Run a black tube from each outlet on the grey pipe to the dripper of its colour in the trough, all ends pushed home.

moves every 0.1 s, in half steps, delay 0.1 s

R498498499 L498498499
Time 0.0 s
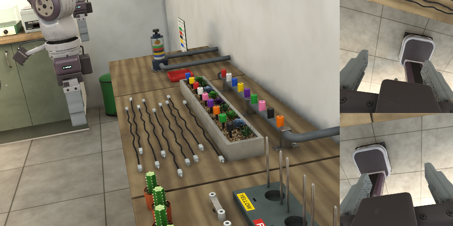C523 R442578449500600500524500403094e394473462 L412570621500600500524500403094e366473588

B503501500
B511503499
B522505497
B533508496
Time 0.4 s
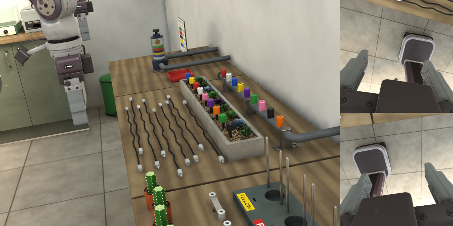C523 R446578451501600500524500403094e398473464 L417569623501600501523500403094e370473590

B542510495
B550512494
B557513493
B561515492
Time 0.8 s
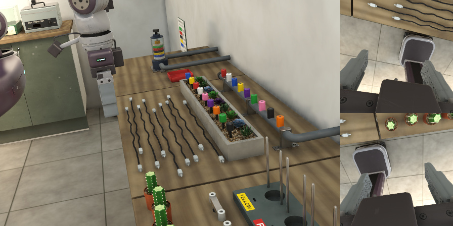C523 R463578459501600500522500403094e416473472 L437570631500600500522500402094e390473599

B562515492
B561515493
B559514493
B555513493
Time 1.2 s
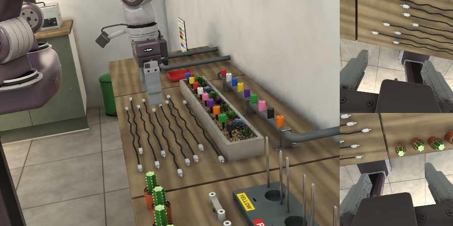C523 R486578468500600500520500402094e438473483 L464570641500600500520500402094e415473610

R494498498 B549511494
B540509495
B530507496
L493496497 B520505498
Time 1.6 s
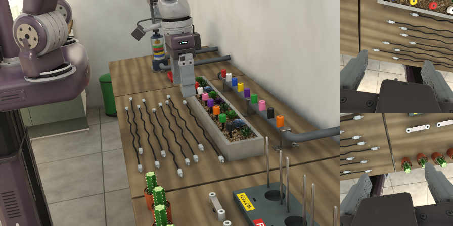C523 R502578474500600500519500402094e453472489 L482570648500600500518500402094e432473617

hold
hold
hold
hold
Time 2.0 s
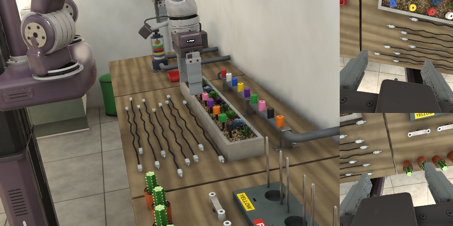C523 R502578475501600500519500402094e455472490 L483570648500600500518500402094e434473618

hold
hold
hold
hold
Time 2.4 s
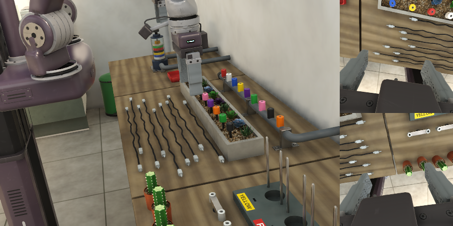C523 R503578475500600500519500402094e456473490 L484570648500600500518500402094e435473618

hold
hold
hold
R497504501497496501460 L497504497501504503460
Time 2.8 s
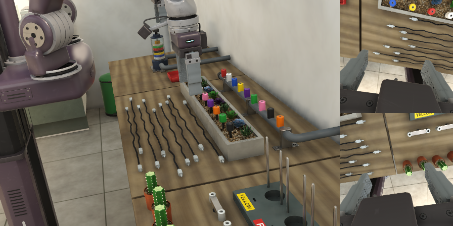C523 R503578475501600500519500402094e456473490 L483570648500600500518500402094e435473618

R494508504495490502500 L494510493502510505500
R490516509492480505500 L489520489505518508500
R487524512488474508500 L485530484508526512500
R486532514485470511500 L482538478511530515500
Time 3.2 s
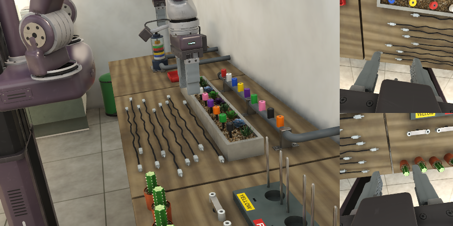C523 R501583477496600492534494406054e458474492 L481575645493600506503506400054e437474617

R486536514485468511500 L482542478511532515500
R485538516485466511500 L482544478511534515500
R484540515483466511500 L482546478511534517500
R485540516484468509500 L482546478511532517500
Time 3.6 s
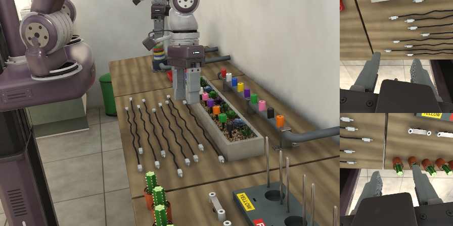C523 R499590480492598480554488416054e464478496 L479584641485598515480512403054e443478614

R485542516486468510500 L483550477511532515500
R485544516485468511500 L483550477511532515500
R485544516483466511500 L481550476511532515500
R485544518484466509500 L483552477510532514500
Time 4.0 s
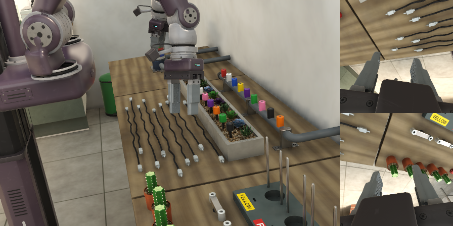C523 R497600483490594467573484434054e471484503 L475595637479594528457516411054e450483610

R485544518486468510500 L483552477509534516500
R487546518485468511500 L483552477511534517500
R487546517485468511500 L484552475511532515500
R487544517486466510500 L486552475511532515500
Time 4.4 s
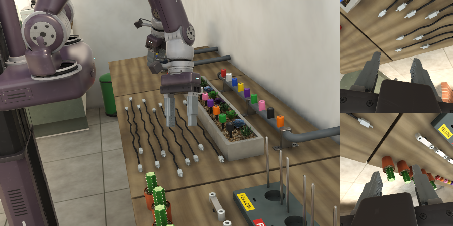C523 R494610487492588454588484455054e477494511 L472607631476588540435516426054e458492604

R487544517486466510500 L486552475510532514500
R487544518484468509500 L485552477510532514500
R487544517483468511500 L487550478511534515500
R490544515485466511500 L488550481511534515500
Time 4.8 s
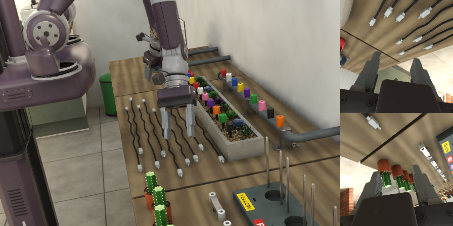C523 R492621491499581441598489482054e480505521 L469619626478581555415512448054e465504596

R492546514486466510500 L488550481510532514500
R492546514486468510500 L488550481509532516500
R491546514486468510500 L492552482509532516500
R491548512486470510500 L493554485510530514500
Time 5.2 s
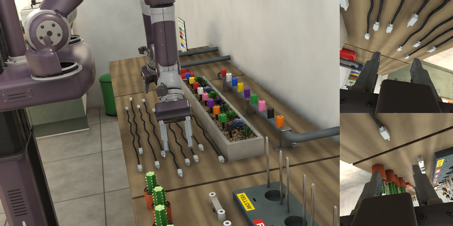C523 R491631494508574433600496507054e481518530 L468631622483574565405504470054e470517587

R495550509488474508500 L494554487508526512500
R495542507492482505500 L495544490506518507500
R496530505497488503500 L496532494503510503500
R497514503 L497516497499506502500
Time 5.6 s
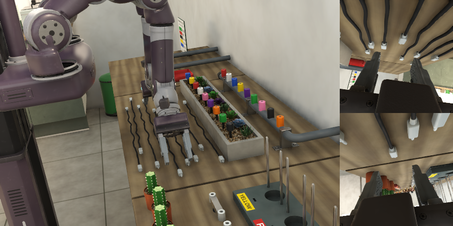C523 R490639495513571431598500519054e481530536 L467640621487570570402500481054e471529581

R497504501
L498498499
hold
hold
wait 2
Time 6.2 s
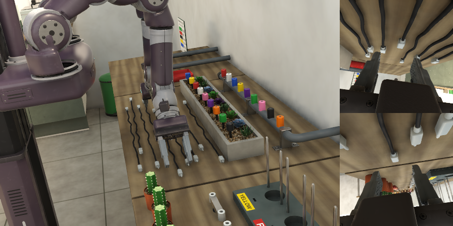C523 R490640495513571431598500519054e481530536 L467640621487571569402500482054e471530581

R498496499
L496498500
hold
L498498499
hold
R499504502498500499471 L500504500501500498471
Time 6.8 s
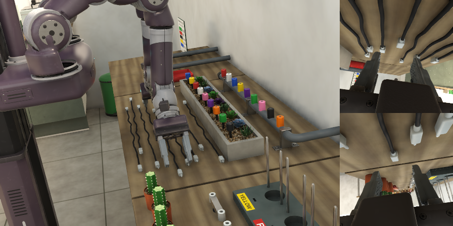C523 R490639495513571431598500519054e481530535 L467640620487571569402500482054e471530581

R499512504 L499512502
R499520504 L501522503
R499524504500502500500 L502528501
R499524502 L500526500
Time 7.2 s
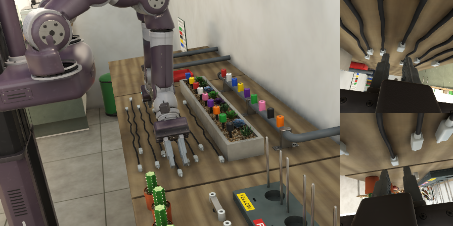C523 R490643496513570430598500519025e481534537 L467644621487571570402500482025e471534581

R497518501 L498518499
R496510499 L498510499
hold
R498500499
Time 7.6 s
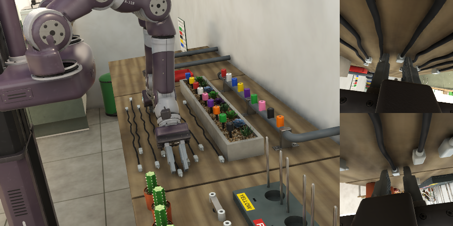C523 R490646496513570430598500518025e482537537 L467647621488571570402500482025e472537581

hold
R500498500500500500475 L498498499500500500475
hold
hold
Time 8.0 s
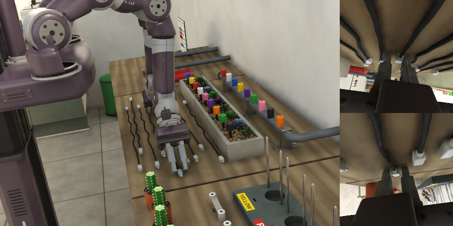C523 R490646496513570430598500518011e482537537 L467647621487571570402500482011e472537581

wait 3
R498494499503500499500 L502494501499500497500
R498484499505500498500 L504484501496500494500
R500470496511500498500 L508470501491498490500
R501458492520500499500 L517458500483498483500
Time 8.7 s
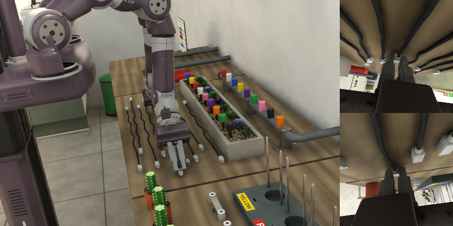C523 R491643496514573433598498518011e482532535 L468644621490573567402504482011e471532582

R504452491526500499500 L527452497478498479500
R506454489530502499500 L536452496475496476500
R509458488531504497500 L543456495475496476500
R511460487532504495500 L550460491475494476500
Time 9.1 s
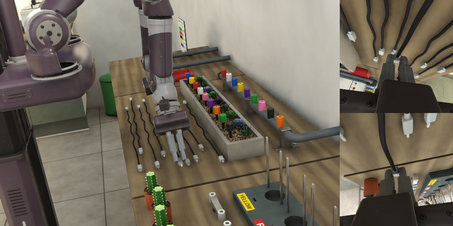C523 R492635494514584448598494517011e480516522 L474635620500584555404515478011e467516590

R513462488532504495500 L554462488475494476500
R513466488531504497500 L556466487475494476500
R511472489525502497500 L547472488480494480500
R507480492516502497500 L533480491486496486500
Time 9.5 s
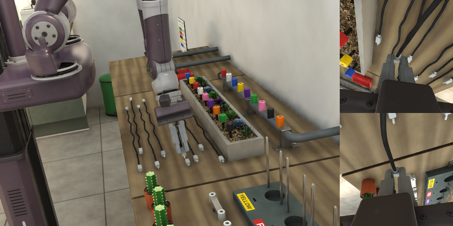C523 R495627491517594469598487512011e476504508 L487627617514591538409527470011e462507595

R503488497509502499500 L518488496490498492500
L509494499
R500498500
hold
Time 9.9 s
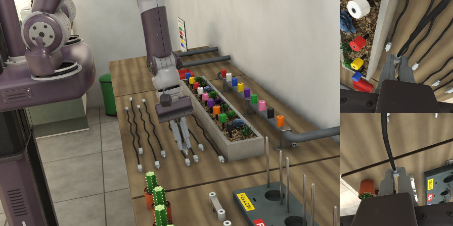C523 R496626491516595473598486511011e475503506 L490626616517592534410529467011e461506596

hold
hold
R501492498504500500500 L508494497497498497500
R505486498511502498500 L522488493492496493500
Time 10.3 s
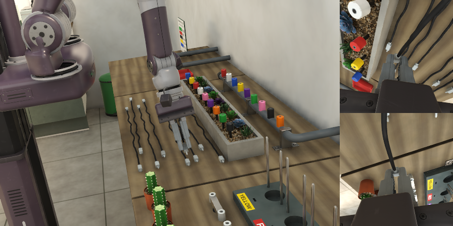C523 R496625490517595475598485511011e474502505 L491625616518593533411530466011e461505596

R513478494520504497500 L544478485483494487500
R520470493527508495500 L562470476477490481500
R524464494532510495500 L574466468474488477500
R525462497532510495500 L581464460472488477500
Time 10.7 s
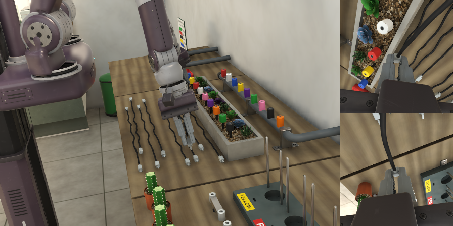C523 R500620489519598491598481503011e470497497 L503620611527594522417534456011e460502598

R527464502532510495500 L586466453470486478500
R531466508534510494500 L589468446469486480500
R533468519534512496500e488496474 L586472436471486481500
R534470528532514495500 L585474427471484481500
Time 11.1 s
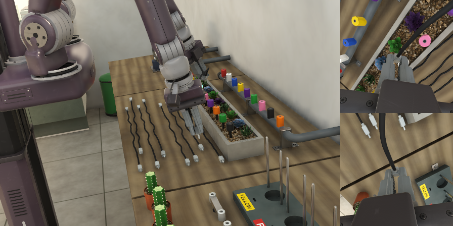C523 R507613491523597512597479491011e467493490 L521614600539592506427535441011e463501596

R532474534531514497500 L582476420470484482500
R535476539531514497500 L577480416472484483500
R535482543531516497500 L576484413472482483500
R535486548531516497500 L574488410471482485500
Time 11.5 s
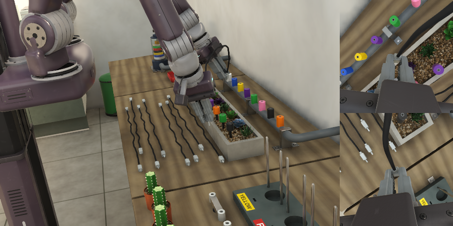C523 R515608498527591531595480476011e467494489 L538610582550587494440529426011e467504590

R534494551533518497500 L571496409469482486500
R535500556532520499500 L569502408469480486500
R533510560532520499500 L564510409470480489500
R532518561530520501500 L557520410470480489500
